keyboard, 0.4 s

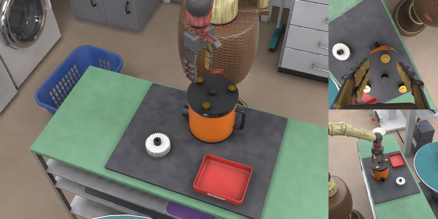R 52 993 971, 1 100 1, 76 -1 65, 65. Base. Camera 2124, -5 78 63, 100 7 0

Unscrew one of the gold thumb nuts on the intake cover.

> d5 f14 s2 e33 x20
